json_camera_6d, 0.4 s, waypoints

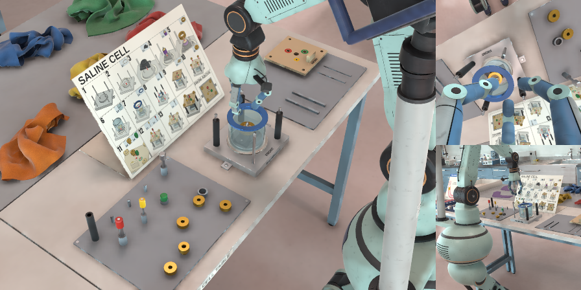R 65 -99 1385, 2 71 71, -100 0 2, 32, tips 0 -24 146, 21 12 147, -21 12 147. Base. Camera 1100, -1 -71 -70
{"arm": {"position": [0.065, -0.099, 1.385], "rotation": [-0.010, 0.706, -0.709, -1.000, 0.004, 0.018], "gripper": 0.032, "thumb": [0.000, -0.024, 0.146], "index": [0.021, 0.012, 0.147], "middle": [-0.021, 0.012, 0.147]}, "base": [0.000, 0.000, 0.000]}

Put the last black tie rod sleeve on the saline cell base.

{"arm": {"position": [-0.055, -0.036, 1.327], "rotation": [-0.010, 0.703, -0.711, -1.000, -0.002, 0.013], "gripper": 0.032, "thumb": [0.000, -0.025, 0.146], "index": [0.021, 0.012, 0.147], "middle": [-0.021, 0.013, 0.147]}, "base": [0.000, 0.000, 0.000]}
